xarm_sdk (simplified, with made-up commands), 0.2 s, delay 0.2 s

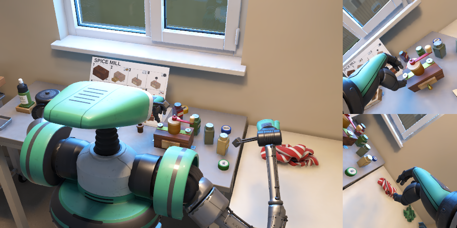R 430 -420 251, 41 -20 -89, 89 29 35, 33, tips 15 23 124, 24 71 125, 6 71 125, -10 40 66, -21 39 60. L 552 30 186, 23 -7 -97, -97 4 -23, 34, tips 15 -22 125, 24 -71 126, 6 -71 125, -10 -40 66, -21 -39 59. Base. Camera -642 -399 1064, 79 25 -57, 30 -95 0
right.set_servo_cartesian([430.2, -420.0, 251.2, 158.6, 17.4, 101.3])
right.set_gripper_position(295)
right.move_thumb(15.1, 22.7, 124.0)
right.move_index(24.0, 70.9, 125.2)
right.move_middle(6.1, 71.0, 125.2)
right.move_ring(-10.1, 40.4, 66.1)
right.move_little(-21.5, 38.9, 59.6)
left.set_servo_cartesian([551.8, 29.7, 186.1, -166.4, -3.5, -93.4])
left.set_gripper_position(299)
left.move_thumb(15.3, -22.4, 124.7)
left.move_index(23.5, -71.3, 125.5)
left.move_middle(5.7, -71.0, 125.4)
left.move_ring(-10.1, -39.9, 65.8)
left.move_little(-21.1, -39.2, 59.3)
base.move(0.0, 0.0, 0.0)

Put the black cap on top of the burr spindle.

right.set_servo_cartesian([430.1, -419.8, 251.5, 158.6, 17.5, 101.2])
right.set_gripper_position(296)
right.move_thumb(15.2, 22.8, 124.0)
right.move_index(24.0, 71.6, 125.2)
right.move_middle(6.2, 70.9, 125.1)
right.move_ring(-10.1, 40.4, 66.2)
right.move_little(-21.2, 38.8, 59.7)
left.set_servo_cartesian([480.0, 98.3, 118.1, -170.4, -1.0, -121.6])
left.set_gripper_position(298)
left.move_thumb(15.4, -22.5, 124.7)
left.move_middle(5.7, -71.0, 125.3)
left.move_ring(-10.2, -39.8, 65.8)
left.move_little(-21.2, -39.3, 59.5)
